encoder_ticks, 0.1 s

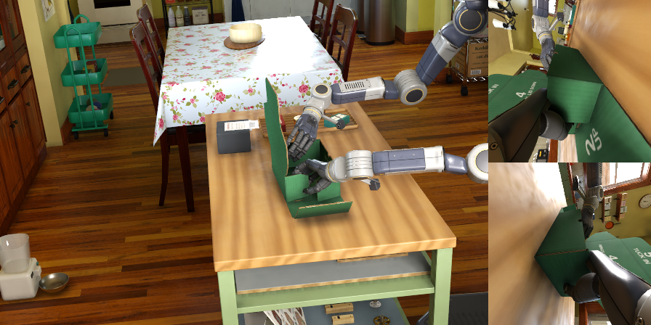R joints 24 40 -38 54 83 -57 -120, 647 -94 38, 64 24 -73, -9 97 23, 4, tips 13 40 123, 21 58 124, 5 61 124, -12 84 121, -30 80 110. L joints 37 39 -56 60 87 -46 -112, 639 136 25, 65 -14 -75, -7 97 -23, 0, tips 20 -54 115, 22 -65 125, 4 -70 125, -12 -71 122, -28 -73 109. Torso joints 666. Base. Camera 778 1797 866, 1 -91 -40, -100 2 -7
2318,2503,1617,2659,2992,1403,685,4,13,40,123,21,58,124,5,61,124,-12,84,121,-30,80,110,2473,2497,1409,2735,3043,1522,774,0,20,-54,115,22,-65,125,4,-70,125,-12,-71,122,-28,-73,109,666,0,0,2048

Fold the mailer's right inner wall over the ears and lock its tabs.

2310,2489,1625,2634,3008,1417,622,0,18,58,116,20,47,119,5,49,118,-12,84,121,-30,80,110,2468,2497,1410,2728,3045,1525,767,0,20,-57,113,21,-57,123,4,-70,125,-12,-71,122,-27,-74,109,665,0,0,2048
